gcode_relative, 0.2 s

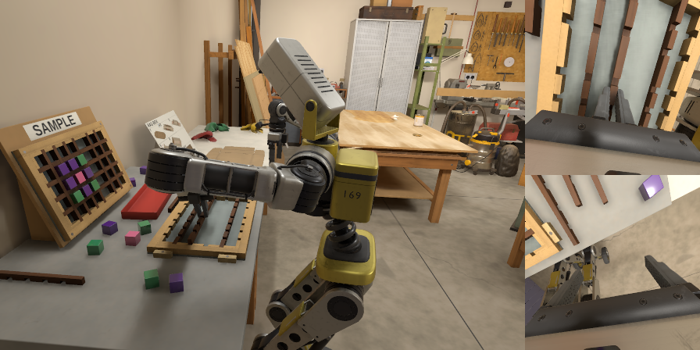R 249 -331 132, 0 0 -100, 0 -100 0, 110. L 391 54 42, -6 -29 -96, -97 -22 12, 11. Base. Camera -55 919 536, 26 -90 -35, -96 -29 3

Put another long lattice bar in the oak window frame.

T2 G91 G1 X-0.5 Y2.2 Z-1.1 A0.0 B0.0 C0.0 S0.0
